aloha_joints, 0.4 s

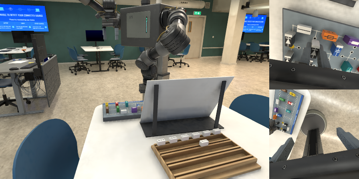R joints 119 15 -79 143 -76 31 -135, 301 -100 455, 0 0 -100, 0 -100 0, 110. L joints 72 31 -125 125 -60 -37 52, 298 230 71, 0 0 -100, 79 -61 0, 16. Torso joints 829. Base. Camera 1064 794 479, -71 -63 -32, -66 75 0
[1.262, 0.533, -2.187, 2.178, -1.042, -0.642, 0.901, 0.15, 2.085, 0.256, -1.387, 2.497, -1.320, 0.537, -2.353, 1.00, 0.829, 0.000, 0.000, 0.000]

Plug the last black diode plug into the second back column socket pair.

[1.189, 0.543, -2.182, 2.085, -0.974, -0.666, 0.786, 0.00, 2.085, 0.255, -1.389, 2.495, -1.321, 0.536, -2.355, 1.00, 0.829, 0.000, 0.000, 0.000]
